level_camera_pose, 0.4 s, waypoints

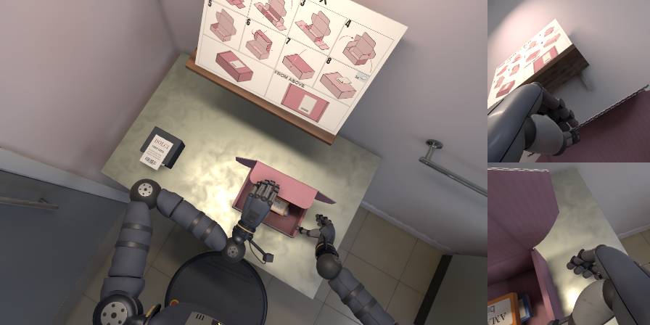R 235 1158 36, -52 76 39, 84 37 40, 80, tips 15 -1 124, 21 94 126, 4 94 126, -13 95 122, -28 95 107. L 99 996 136, 46 47 75, -21 88 -42, 3, tips 15 -37 125, 21 -54 125, 3 -55 127, -13 -54 123, -27 -53 109. Base. Camera 1231, 0 98 22, 100 0 0
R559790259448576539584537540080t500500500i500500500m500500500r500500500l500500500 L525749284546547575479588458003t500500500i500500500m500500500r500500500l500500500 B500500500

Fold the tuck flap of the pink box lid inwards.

R559792259450577538585535540065t488511500 L524755283540564565471576442020t500511499i500486500m501486500r500486500l500486500
